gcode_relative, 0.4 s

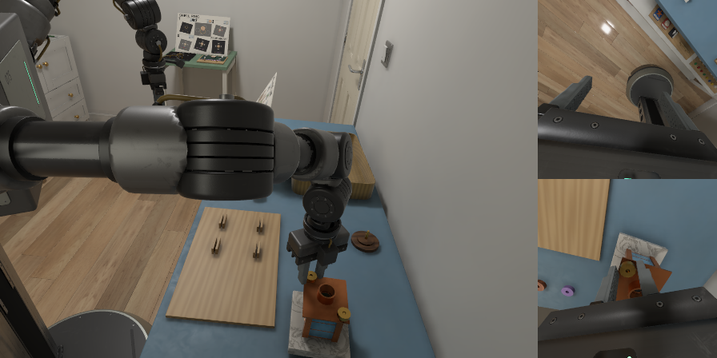R 603 -371 125, 0 0 -100, 100 1 0, 31. L 413 365 232, 0 0 -100, 0 -100 0, 110. Base. Camera 307 -737 667, 36 74 -56, 92 -40 7

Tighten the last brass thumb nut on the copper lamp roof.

T1 G91 G1 X0.4 Y0.0 Z-1.4 A0.0 B0.0 C-7.2 S17.8
